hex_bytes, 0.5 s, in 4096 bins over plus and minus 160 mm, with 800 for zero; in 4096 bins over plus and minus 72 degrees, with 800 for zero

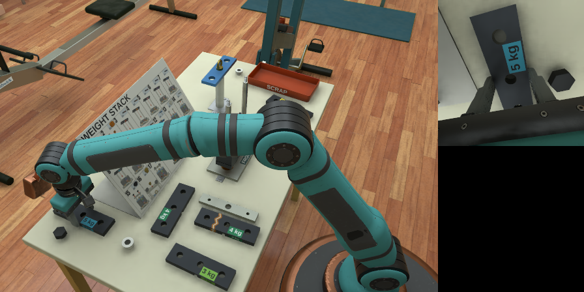R -399 895 620, 1 100 2, -43 2 -90, 54. Base. Camera 914, 0 71 71, 100 0 0

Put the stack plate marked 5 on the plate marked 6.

94D8DE45280C80177A906800800800
